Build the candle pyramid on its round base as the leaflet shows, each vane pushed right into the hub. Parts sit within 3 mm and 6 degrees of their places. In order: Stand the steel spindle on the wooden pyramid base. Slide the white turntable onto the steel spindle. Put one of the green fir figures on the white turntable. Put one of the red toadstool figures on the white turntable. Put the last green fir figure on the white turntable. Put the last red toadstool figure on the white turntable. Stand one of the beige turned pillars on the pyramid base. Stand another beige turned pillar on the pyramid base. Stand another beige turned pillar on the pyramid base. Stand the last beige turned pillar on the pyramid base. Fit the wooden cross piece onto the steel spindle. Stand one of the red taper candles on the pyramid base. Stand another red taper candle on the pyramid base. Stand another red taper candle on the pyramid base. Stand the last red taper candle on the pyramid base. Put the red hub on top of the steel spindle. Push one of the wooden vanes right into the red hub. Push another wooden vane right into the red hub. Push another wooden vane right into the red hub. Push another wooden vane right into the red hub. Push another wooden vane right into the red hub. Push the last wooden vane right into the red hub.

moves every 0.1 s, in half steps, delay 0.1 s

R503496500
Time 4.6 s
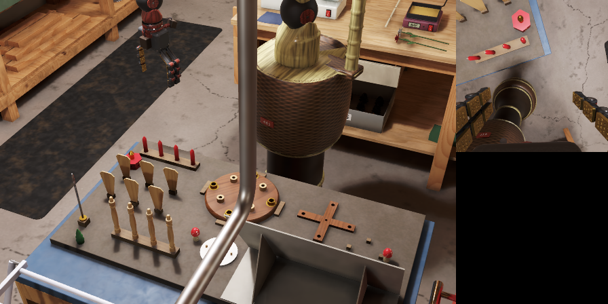C537 R435739667500600500425500566132e512606699

B502505500
B506517500
B511532500
B515544501
B518551501
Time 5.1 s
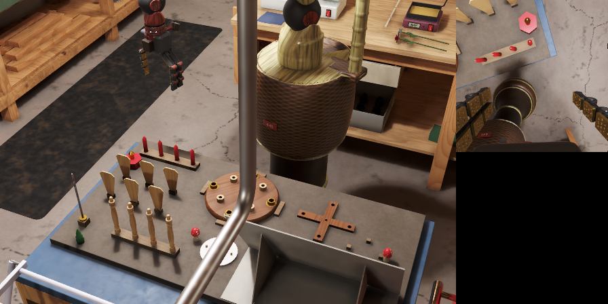C537 R439739660500600500425500566132e516606693

B518551501
B515543500
B510530500
B505515500
R495498513
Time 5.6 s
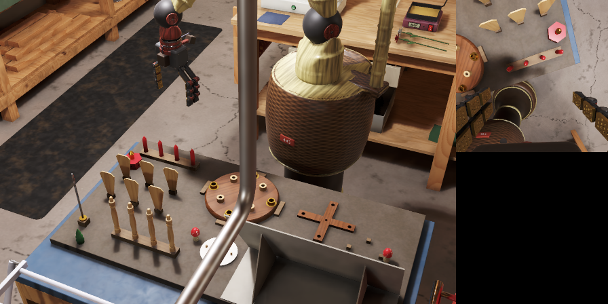C537 R451738639500600501424499565132e528606673

hold
hold
hold
hold
hold
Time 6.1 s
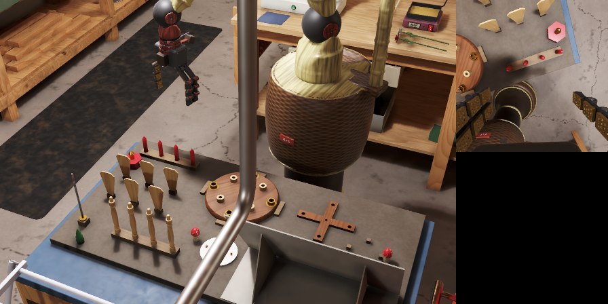C537 R450739640500600500424500566132e528606672

hold
hold
R475500466496504504460
R446502433493506510460
R430504412491508511460
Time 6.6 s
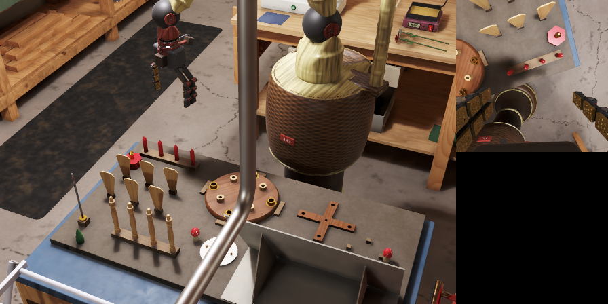C537 R447739636498600498426500567132e527607671

R430504412490508512500
R431502414488508514460
R433500418488508514460
R434500417488508514460
R430502415488508514460
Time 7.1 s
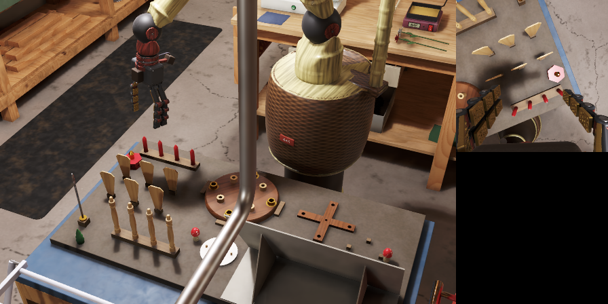C537 R429740613488599491431498572102e516614662

R431502414488508514460
R430502415488508514460
R433502415487508512460
R431502414488508514460
R430500415488508514467
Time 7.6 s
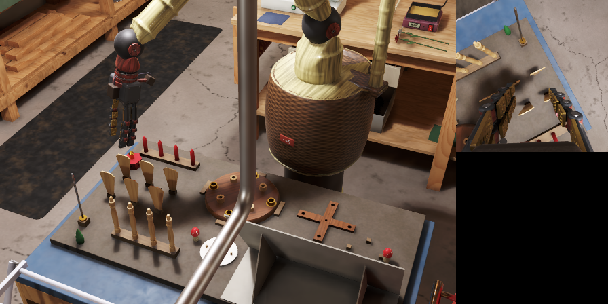C537 R411742591478596483437499577056e507624652

R430502415488508514500
R433502415488508514500
R435500418490506512500
R448500434493504510500
R462498453494504508500
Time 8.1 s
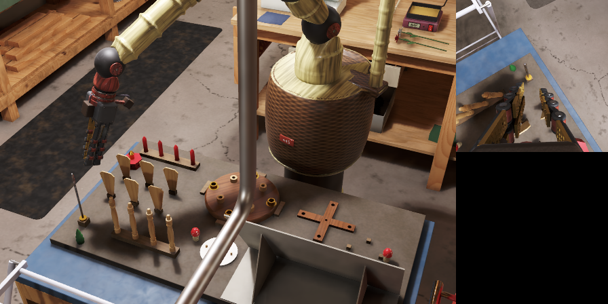C537 R393743570468592477442500581028e497637641

R481498477
hold
hold
hold
hold
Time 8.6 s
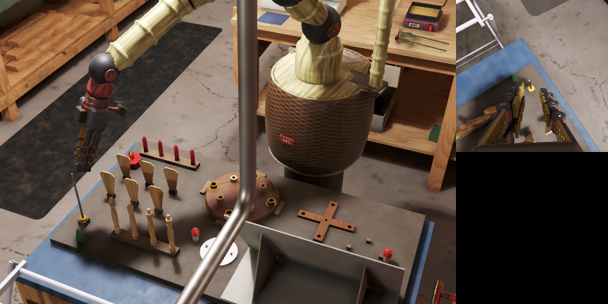C537 R389743565465591476443500582028e495642638

hold
R503496500
R504492502
hold
R504494502
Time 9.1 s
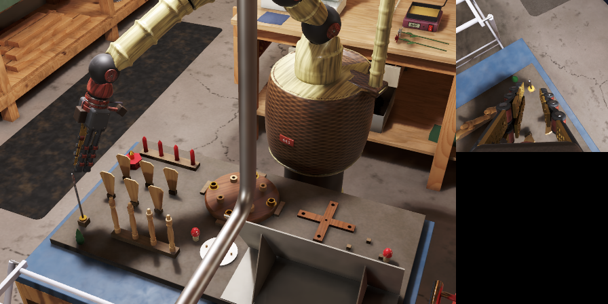C537 R389743565465591476443500582028e495642638

hold
hold
R492530488
R481564477499498499500
R476588474
R473578476
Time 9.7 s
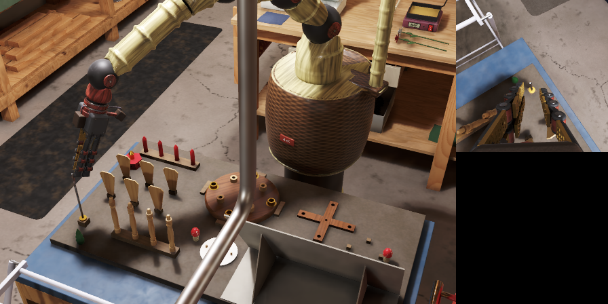C537 R388746564465591476443500582028e492647636

R482554487
R492528494
R499506499
hold
hold
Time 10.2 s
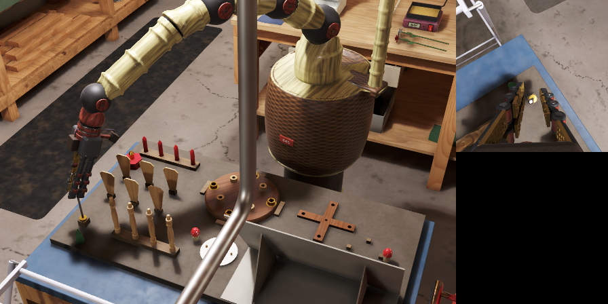C537 R383762559466591475442501582028e487659632

R503498500500500500472
hold
hold
hold
hold
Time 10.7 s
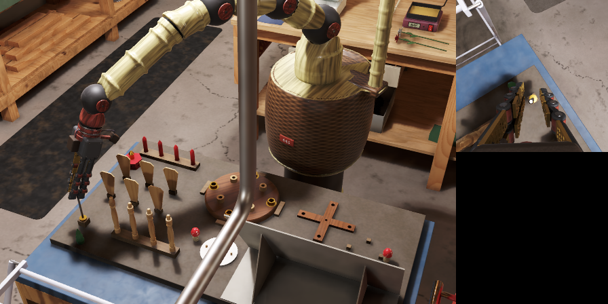C537 R383763559466591475442501582026e487659632

hold
hold
hold
hold
hold
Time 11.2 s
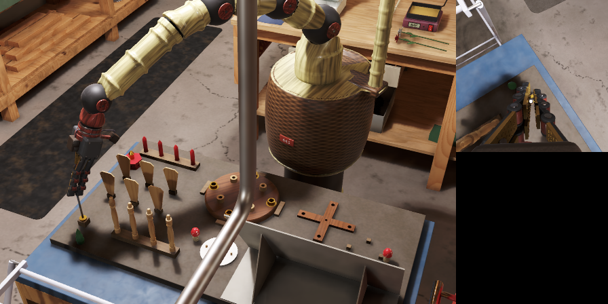C537 R383762559466591475442501582005e487659632

R503494500
R503484500
R503474500
R504462502
R507454502
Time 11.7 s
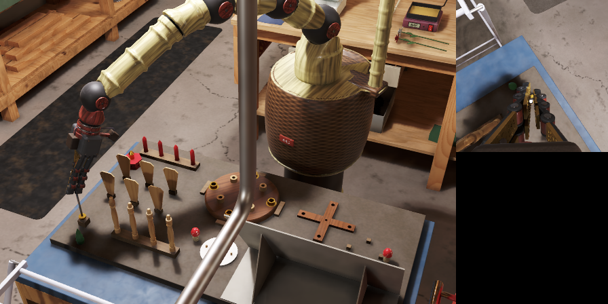C537 R383760559466591475442501582004e487658633

R524432505500504500500
R549414509500506500500
R579418515501506501500
R601438518503506500500
R610454522501506499500
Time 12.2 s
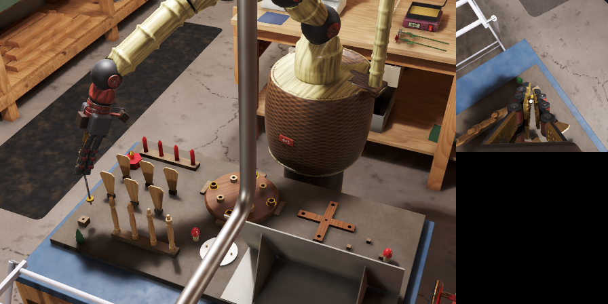C537 R394743561464590476445500584004e496643636

R610456522500506497500
R610456522500508497500
R610458522503508497500
R612464522503506497500
R612470522501506499500
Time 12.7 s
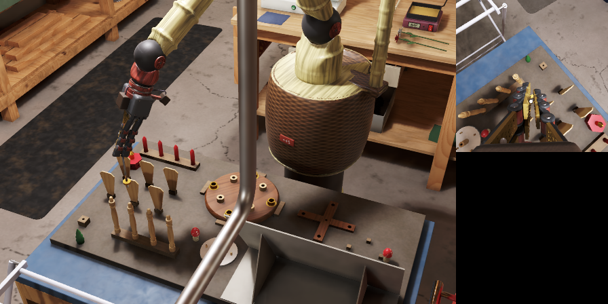C537 R421733567463590479451500587004e515623643

R614478523501506499500
R617488523501506499500
R617498523500506497500
R615508525500508497500
R614516526503508497500
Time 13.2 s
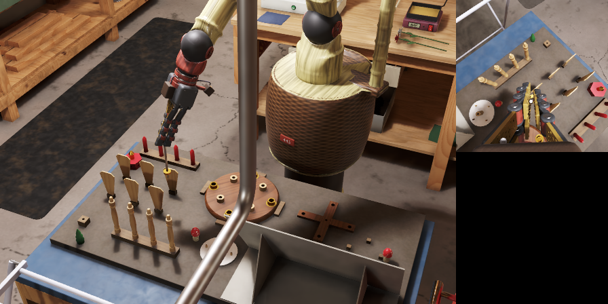C537 R447729571462590480455500589004e534611651

R612524524501506499500
R611530523501506499500
R611534523500506497500
R609536524500506497500
R607538524500506497500
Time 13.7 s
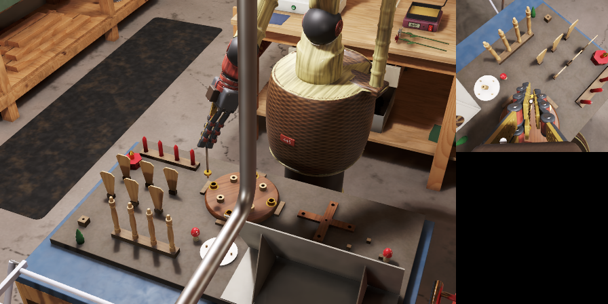C537 R479737577461590483461500592004e548607657

R604542524501508499500
R595546521
R563546515500504497500
R529540508
R506522503
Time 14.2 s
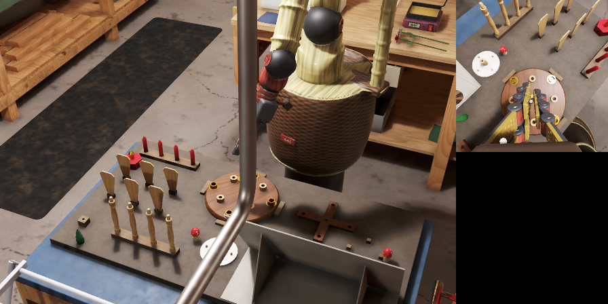C537 R500748582460590485465500594004e557610659

hold
hold
hold
R501496504
hold
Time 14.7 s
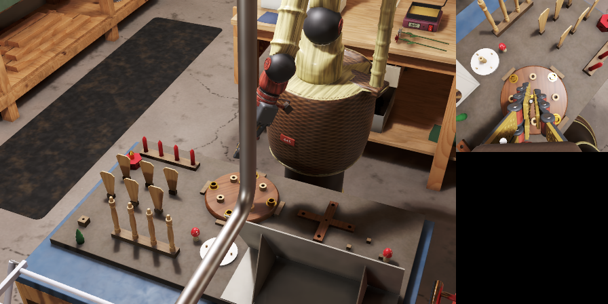C537 R501751582461591485465500594004e556611657

R498496504
R497496506
hold
hold
hold
R500504503
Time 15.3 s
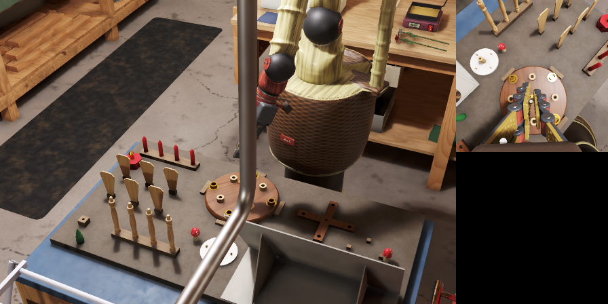C537 R501751582461591485465500594004e556611658

R498512504
R500518506
R500520506
R501512504499500501500
hold
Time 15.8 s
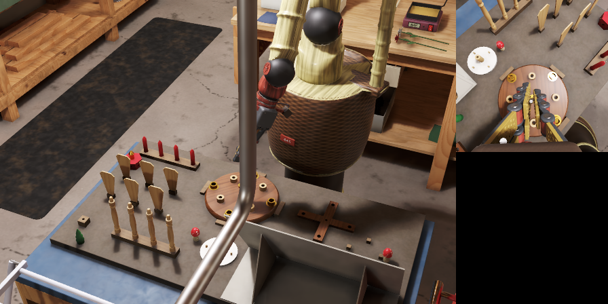C537 R500754582461591485465500594004e555613656

hold
R500496503
R500500503
R499508501
R500516503500500500516
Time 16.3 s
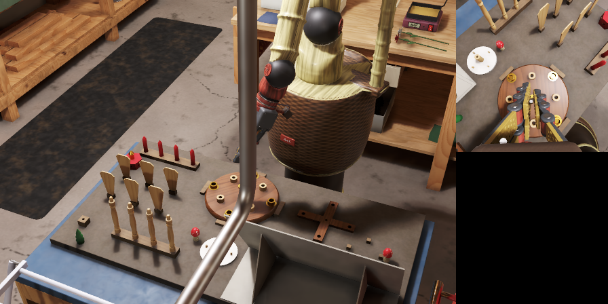C537 R501755583460591485465501594004e555613656

R500514503
hold
hold
hold
hold
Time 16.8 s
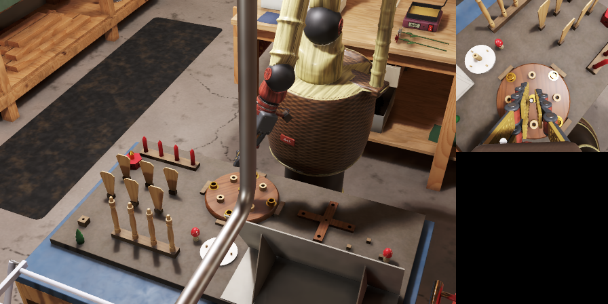C537 R501758582460591485465500594014e555615654

hold
hold
R501492504
R512466508
R525436512
R535418514
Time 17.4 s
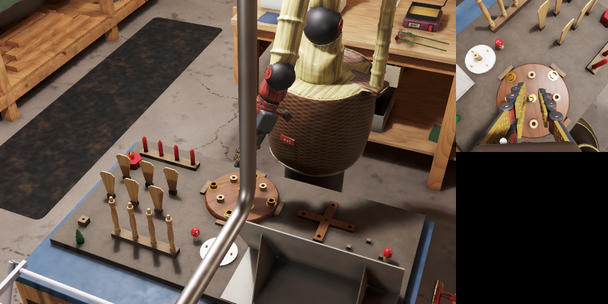C537 R501758583460591485465500594022e556614656

R536420516500498500518
R528424507500484500500
R517432495501470499500
R498450472501462499500
R481472452500460500500
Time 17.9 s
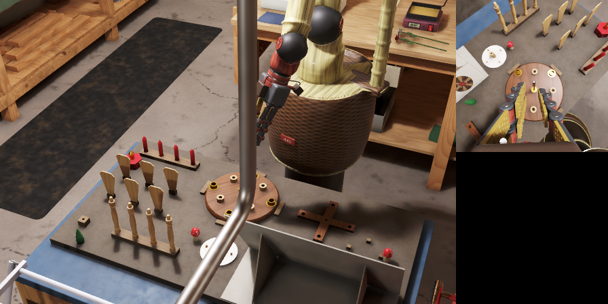C537 R509737585462590480456501590023e563604670

R470496441500460500500
R469510439499460499500
R470522444497460500500
R472528446496460501500
R475534452499462501500
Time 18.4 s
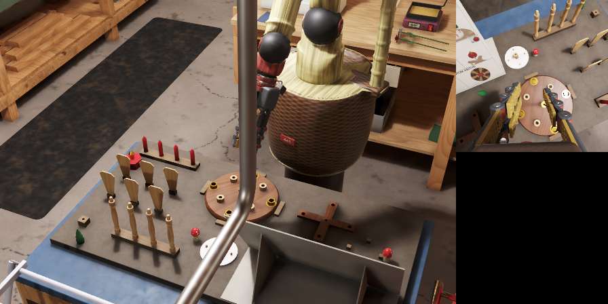C537 R502737570471591469427501569040e556603661

R476534457499464501500
R478538458496464501500
R478540458496464501500
R479542459496462501500
R479544459497460500500
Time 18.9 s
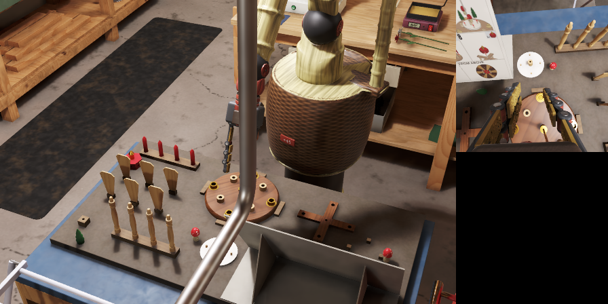C537 R496747557482590460409501542040e545609648

R479546459497460500500
R481548458499460501500
R481548458497460503500
R481548458496460501500
R479548459497460500500
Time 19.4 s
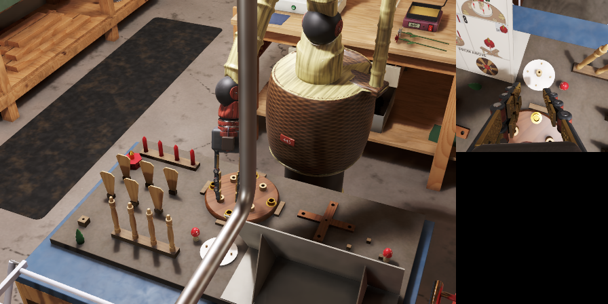C537 R491760546497590456400500508040e535624638

R479548459497460500500
R479550459497460500500
R479548459497460500500
R482542465499468501500
R486532473499480501500
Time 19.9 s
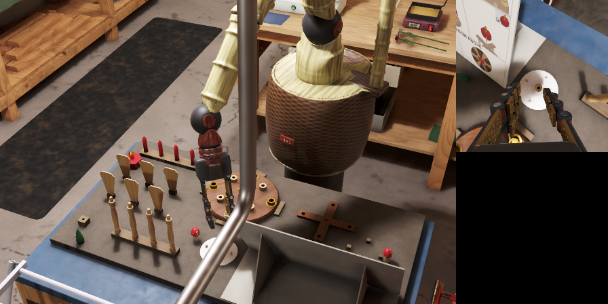C537 R485774535513589457404501473040e523641627

R492520486
R497506494497498500500
hold
R501496504499500501500
hold
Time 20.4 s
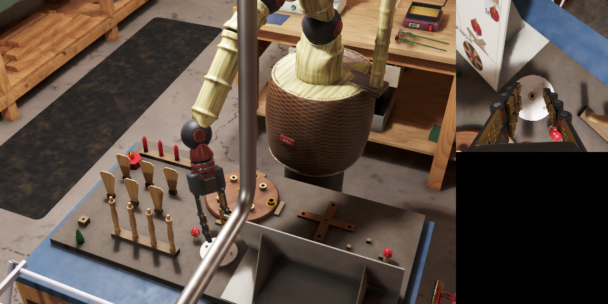C537 R483779530517589458407500464040e519648623

hold
R500514503
R500542503
R501554504
R500540503
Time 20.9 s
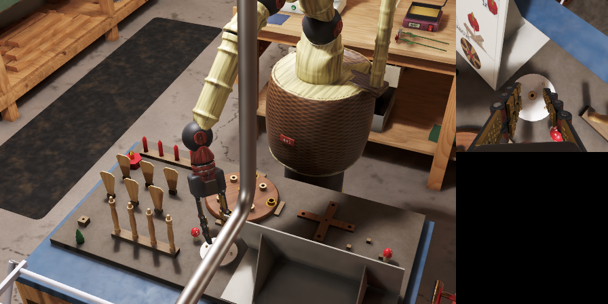C537 R483783530516589458407500464040e519651622

R500516503
hold
hold
R500496503500500500460
hold
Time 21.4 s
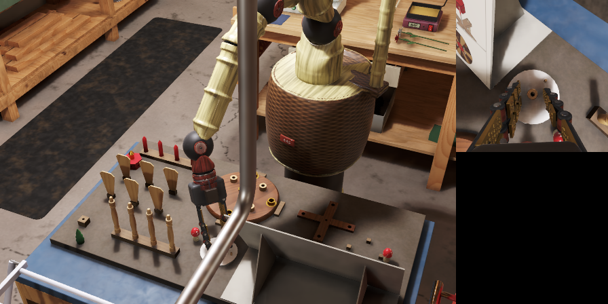C537 R483789530516589457407500464040e518654621

hold
hold
hold
hold
hold
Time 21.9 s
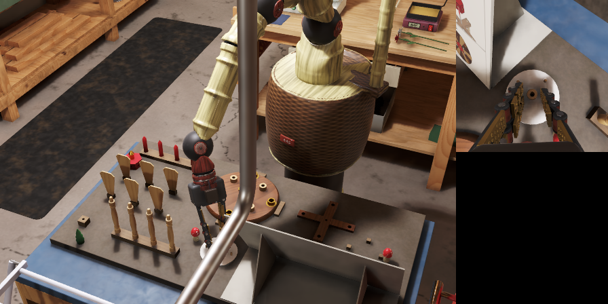C537 R483789530516589458407500464027e518654621

hold
hold
hold
hold
R500484503
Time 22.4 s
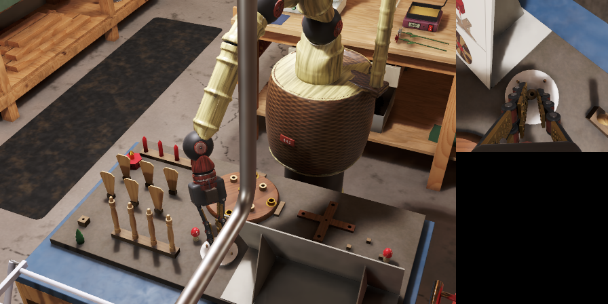C537 R483789530516589457407500464016e518654621

R500462503
R497432508
R495406521
R489398538
R484400553
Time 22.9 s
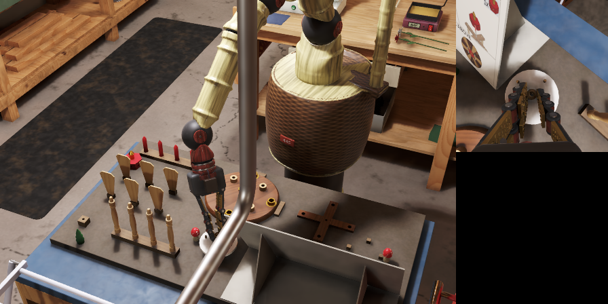C537 R483778532516589457407500464016e520646625

R480410564501500499500
R479412568
R483414570
R487414572
R498416575
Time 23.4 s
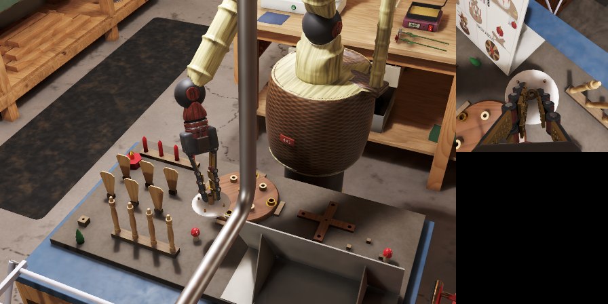C537 R479755547516589457406499465016e524630639

R509418578
R525426580
R538434582
R553444581501500499500
R565454579
